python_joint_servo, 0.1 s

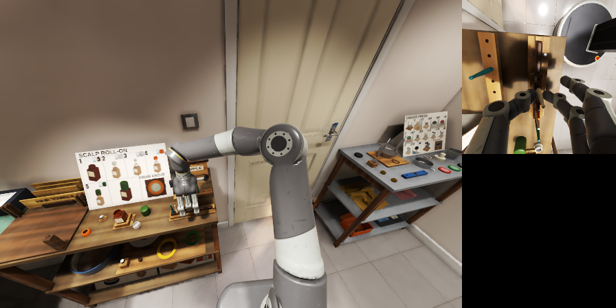R joints 10 42 62 99 -59 80 -148, 489 309 81, -10 -1 -100, -99 -13 10, 9, tips 0 -16 176, 30 50 184, 0 17 179, -30 50 184. Torso joints 678. Base. Camera 27 150 721, 79 -7 -61, -8 -100 0
arm.servo_j([0.167, 0.738, 1.079, 1.724, -1.022, 1.399, -2.576])
arm.gripper.move(0.009)
arm.move_thumb(0.000, -0.016, 0.176)
arm.move_index(0.030, 0.050, 0.184)
arm.move_middle(0.000, 0.017, 0.179)
arm.move_ring(-0.030, 0.050, 0.184)
torso.move(0.678)
base.move(0.000, 0.000, 0.000)

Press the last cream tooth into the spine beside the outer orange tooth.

arm.servo_j([0.164, 0.747, 1.072, 1.733, -1.026, 1.381, -2.563])
arm.gripper.move(0.000)
arm.move_thumb(0.000, 0.003, 0.167)
arm.move_index(0.030, 0.116, 0.164)
arm.move_middle(0.000, -0.012, 0.164)
arm.move_ring(-0.030, 0.116, 0.164)
